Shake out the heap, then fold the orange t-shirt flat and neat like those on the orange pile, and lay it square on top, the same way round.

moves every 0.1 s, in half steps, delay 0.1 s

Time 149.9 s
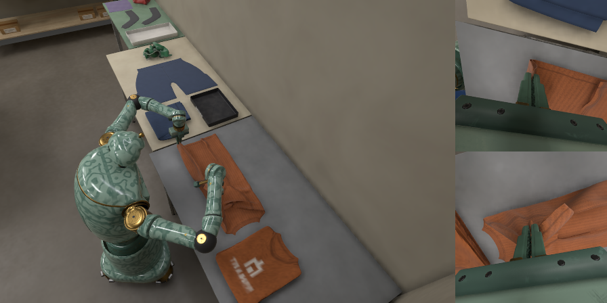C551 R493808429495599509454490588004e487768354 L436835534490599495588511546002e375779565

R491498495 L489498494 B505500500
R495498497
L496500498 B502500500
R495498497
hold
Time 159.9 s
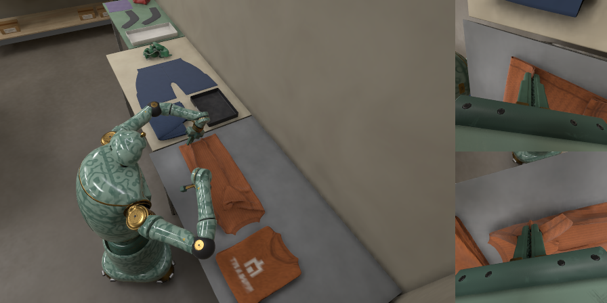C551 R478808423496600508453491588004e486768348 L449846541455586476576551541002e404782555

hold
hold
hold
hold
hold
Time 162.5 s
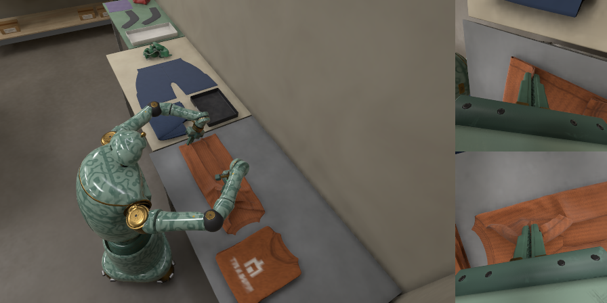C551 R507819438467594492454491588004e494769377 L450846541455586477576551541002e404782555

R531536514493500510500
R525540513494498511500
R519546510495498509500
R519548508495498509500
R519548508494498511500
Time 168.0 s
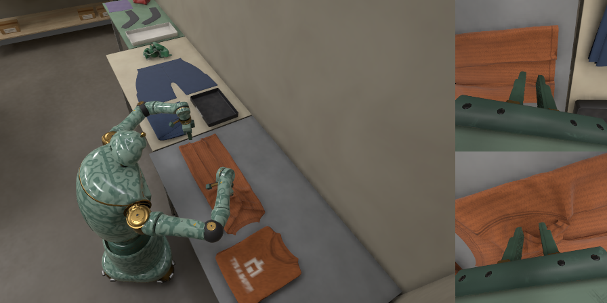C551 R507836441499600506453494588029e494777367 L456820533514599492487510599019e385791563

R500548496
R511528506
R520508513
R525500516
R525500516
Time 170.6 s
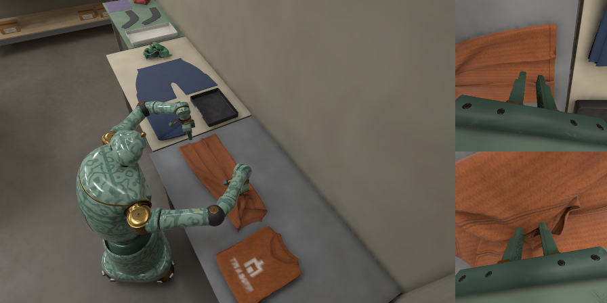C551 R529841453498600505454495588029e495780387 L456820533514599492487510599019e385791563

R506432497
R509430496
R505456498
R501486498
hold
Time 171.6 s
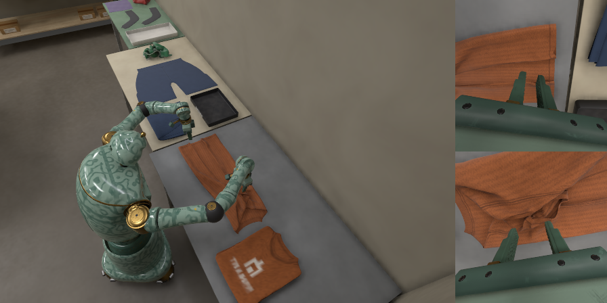C551 R531826452499600505444495583049e494772387 L456820533514599492487510599019e385791563

R504506502502464496500
R504508500502464496500
R504506500500464496500
R504504502500462496500
R504504502502462496500
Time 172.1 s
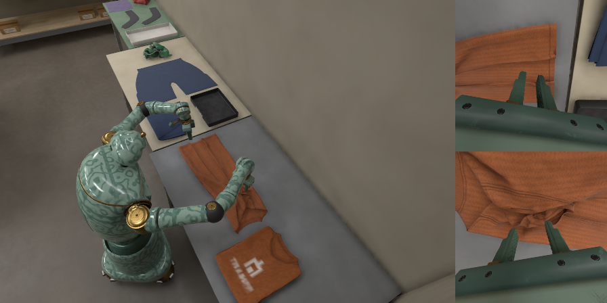C551 R532828453501600506418498558049e494772387 L456820533514599492487510599019e385791563

R504506500502464496500
R504506500501464494500
R504506502501464494500
R504506502502464496500
R503506499502462496500
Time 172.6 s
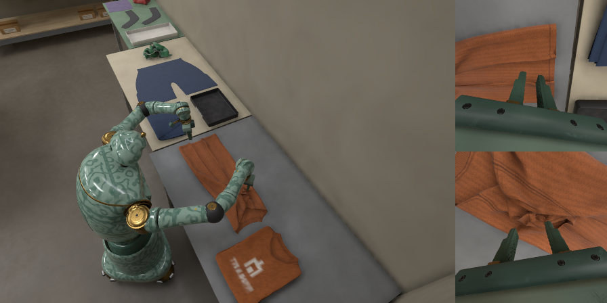C551 R534830453504600507403502525049e495772387 L456820533514599492487510599019e385791563

R504506500500462496500
R504506502500464496500
R503506504502464496500
R504506502502464496500
R504506500502464496500
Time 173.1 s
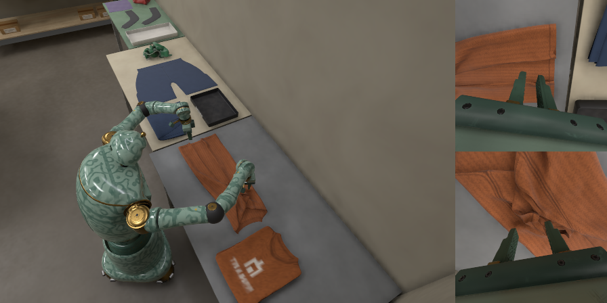C551 R535832454505599510401506490049e495773386 L456820533514599492487510599019e385791563

R503506499500464496500
R504506502500464496500
R504510502502468496500
R502524501501482498500
R499536502501494498500
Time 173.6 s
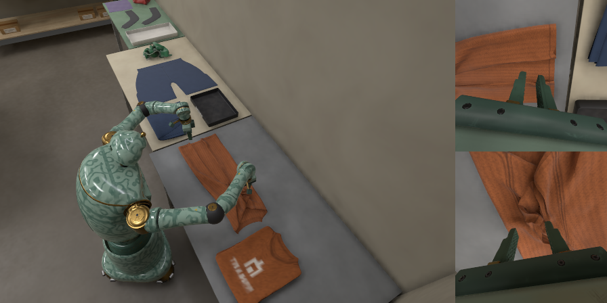C551 R536835454505599512410510457049e495775386 L456820533514599492487510599019e385791563

R499542502
R500540500
R500524500
hold
hold
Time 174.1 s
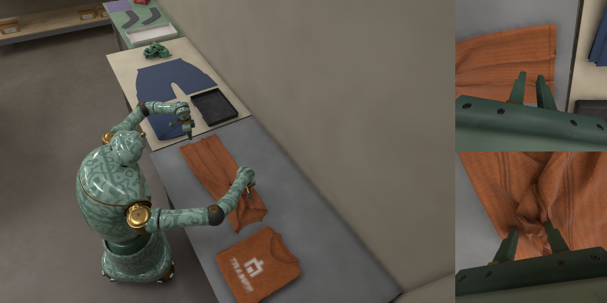C551 R537845455505599512411510455049e495780387 L456820533514599492487510599019e385791563

hold
R489500494500500500478
R482502491
R486500492
hold
hold
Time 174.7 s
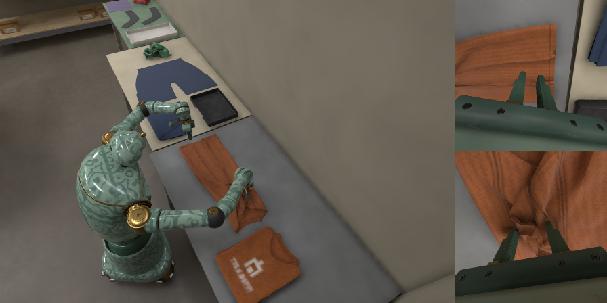C551 R534845453505599512411510455049e495780384 L456820533514599492487510599019e385791563

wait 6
R500498500
hold
R500500500
hold
hold
R493498496500500500490
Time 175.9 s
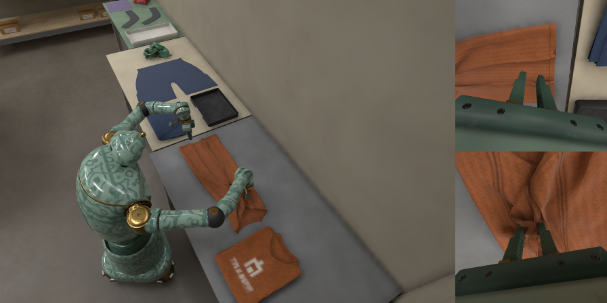C551 R534845454505599512411510455027e495780384 L456820533514599492487510599019e385791563

R488500493500500500490
R491500495500500500493
hold
R498498499
hold
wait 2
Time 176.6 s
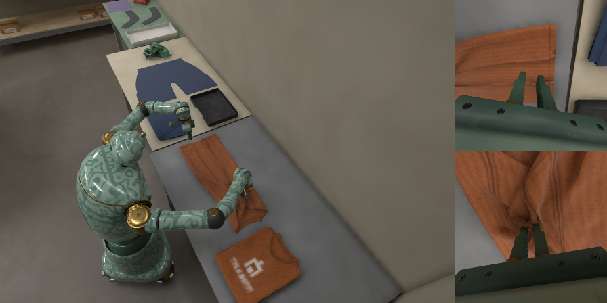C551 R533845453505599512411510455011e495780383 L456820533514599492487510599019e385791563

R496500498500500500494
R495500497500500500494
R496498498500500500494
R498498499
hold
hold
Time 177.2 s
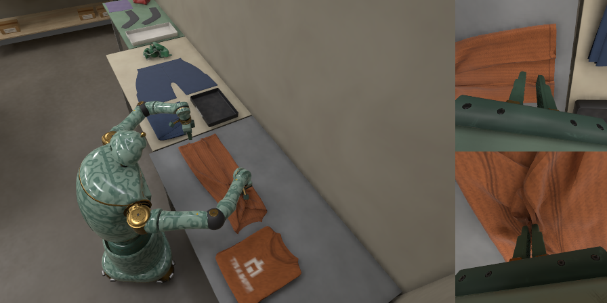C551 R532845452505599512411510455005e495780382 L456820533514599492487510599019e385791563

hold
R498494499500500500490
R496472495
R490448493
R483440489
R478442486
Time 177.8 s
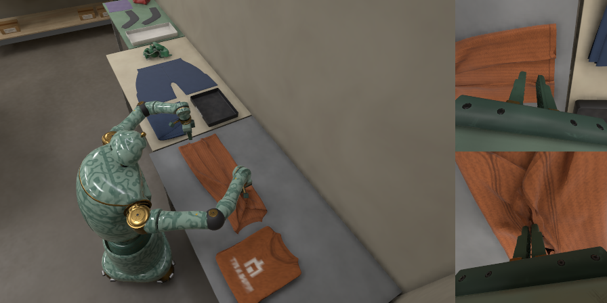C551 R531838451505599512411510455004e495776381 L456820533514599492487510599019e385791563

R473444483
R468446483
R467446482499500502500
R467446482
R467448480
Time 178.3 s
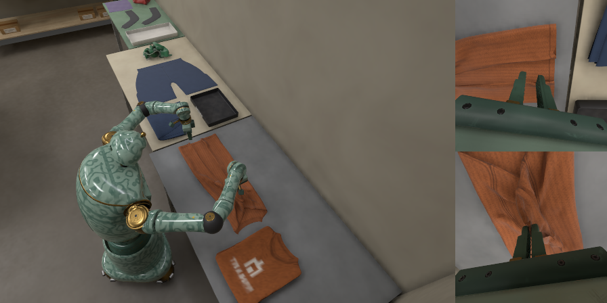C551 R523823447505599512411510455004e493768373 L456820533514599492487510599019e385791563

R466452479498500504500
R459458476
R454462475
R452464474
R452466472
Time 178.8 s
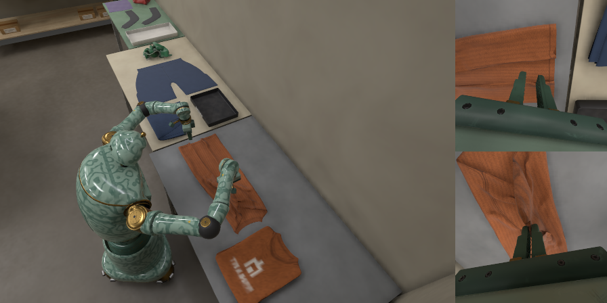C551 R512811441504599512411509455004e490762365 L456820533514599492487510599019e385791563

R452466472
R451468474
R447478472
R445490471
R446500469500500500500
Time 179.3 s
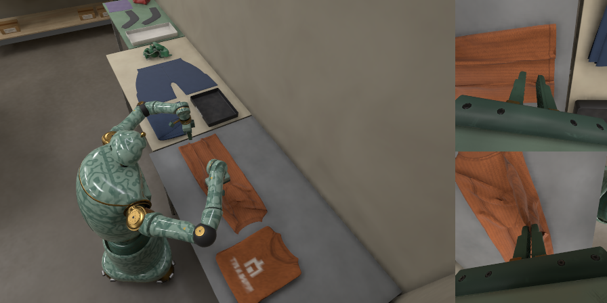C551 R498803433504599512411509454004e487759356 L456820533514599492487510599019e385791563

R445504468
R444504470
R447502472
R467502482
R488500493
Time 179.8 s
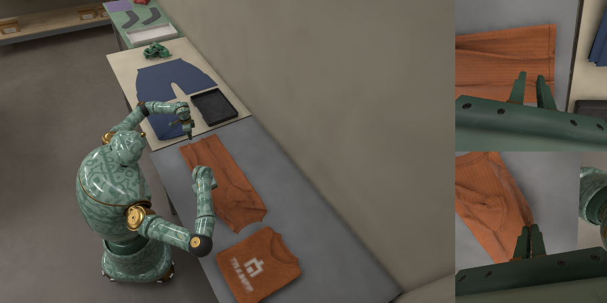C551 R484804425504599512412510454004e483761347 L456820533514599492487510599019e385791563

hold
hold
hold
hold
hold
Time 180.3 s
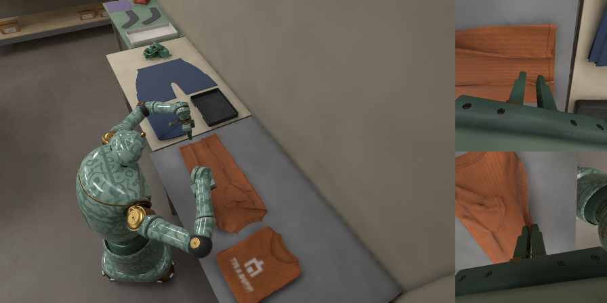C551 R484804425504599512411509454004e483761347 L456820533514599492487510599019e385791563

hold
hold
hold
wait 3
R500498500501502503500
R509496505501508512500
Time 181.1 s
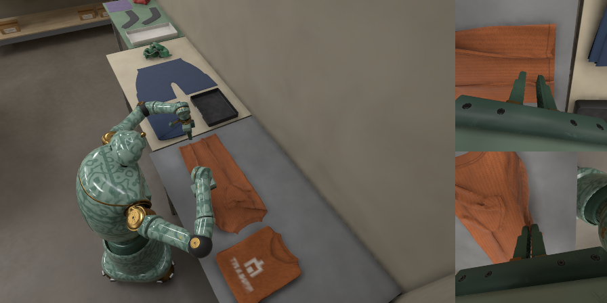C551 R484804425504599512411509455004e483761347 L456820533514599492487510599019e385791563

R519494510500514521500
R525494513500518525500
R525494513502518526500
R523494512501518528500
R523494512499518527500
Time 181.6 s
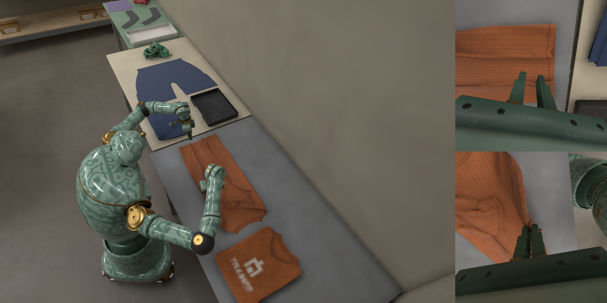C551 R489803428484598514406489468004e485762350 L456820533514599492487510599019e385791563

R524492515500518525500
R524492515500518525500
R528498515495516527500
R534506516489514528500
R536508517488512527500
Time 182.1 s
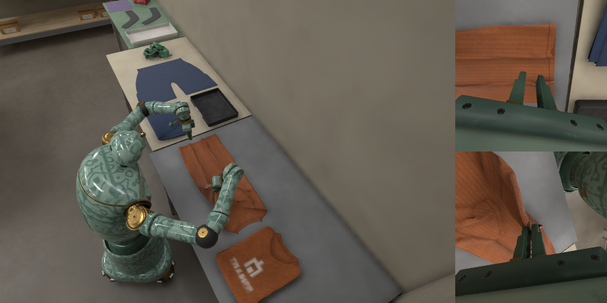C551 R497802432462591515408464483004e488764357 L456820533514599492487510599019e385791563

R536508517489512526500
R536506517488512527500
R533506518489510526500
R520502513494506515500
R505500503
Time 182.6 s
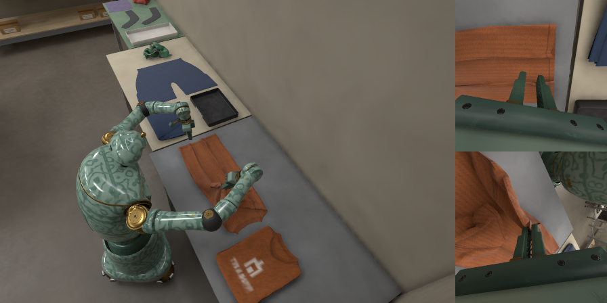C551 R507804437441580511419441497004e492764374 L456821533514599492487510599019e385791563

hold
hold
hold
hold
R498498499
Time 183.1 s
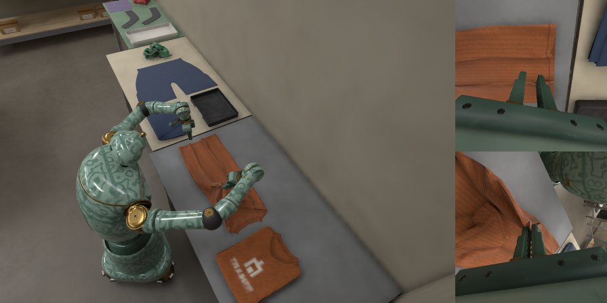C551 R507804437441580511419441497004e493764376 L456821533514599492487510599019e385791563

hold
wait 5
R479502489500500496500
R459504478503498490500e492496443
R452502474506498489500e490502438
R455502478506498489500e489504444
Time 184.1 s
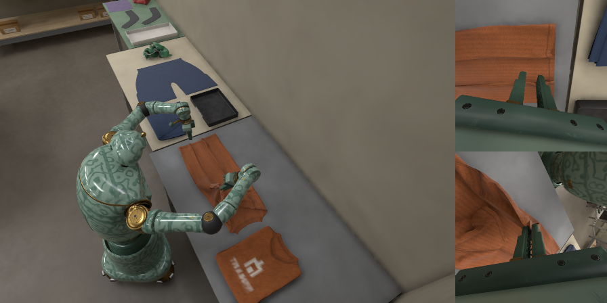C551 R503805435444582511417444496004e492764369 L456821533514599492487510599019e385791563

R464506483503496490500e490504459
R481506490501496494500
R509504505
R532504517499498502500
R542508523498498504500
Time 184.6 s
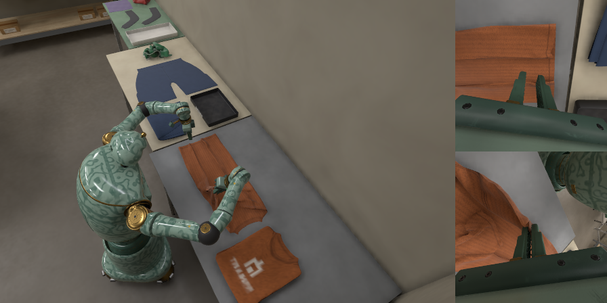C551 R497806432450586512414450493004e490765361 L456820533514599492487510599019e385791564

R544508524498498504500
R544512524
R542516523499498497500
R539524521498496495500
R539530521499494493500
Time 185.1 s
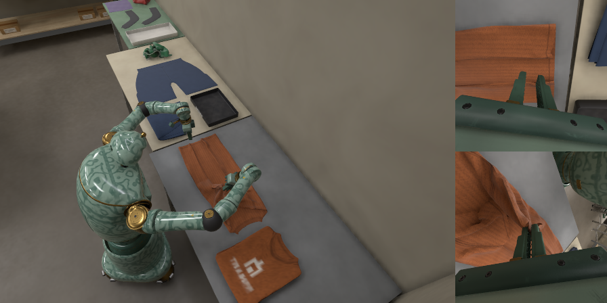C551 R509810438447585510415448492004e493765376 L456820533514599492487510599019e386791563

R539532521500496491500
R537532520503496490500
R535534519501494489500
R533538518501492489500
R532542517502490488500
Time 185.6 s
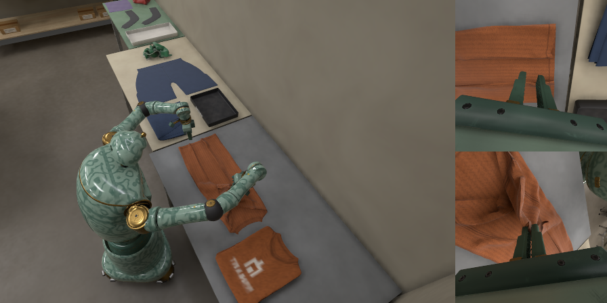C551 R520818444453588508412454488004e494769388 L456820533514599492487510599019e385791563

R531542514501490485500
R529544513501492485500
R526544514502490488500
R523546512502488488500
R521548511505486487500
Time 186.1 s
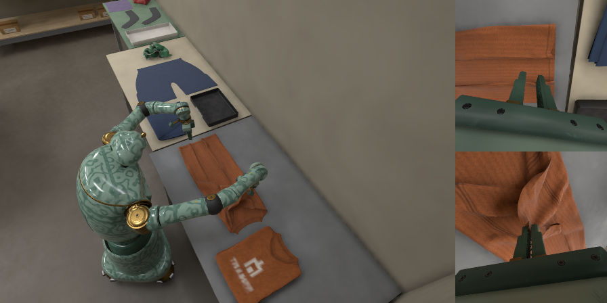C551 R528831448463593505409464479004e494775398 L456820533514599492487510599019e385791563

R519548510505486487500
R518544509505486487500
R511528506
hold
R500498500501498498500
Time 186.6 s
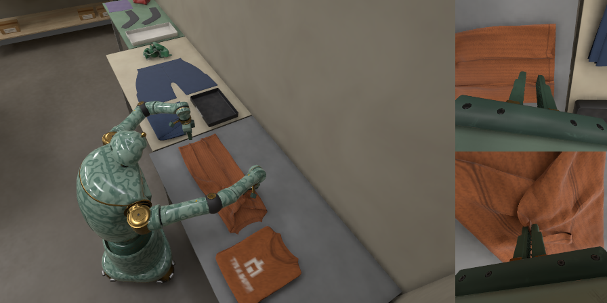C551 R533843451472596504409474468004e493781402 L456821533514599492487510599019e385791563

R498498499
R498498499500500500500
hold
R498498499500500500529 L498498499500500500540
L498498499500500500540
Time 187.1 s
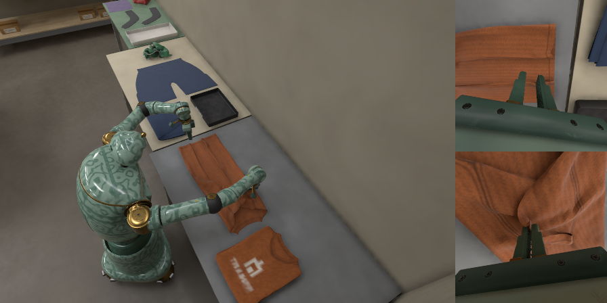C551 R533843451472596504409475467004e493781402 L456820533514599492487510599019e385791563

L500498500500500500540
hold
L498500499
hold
hold
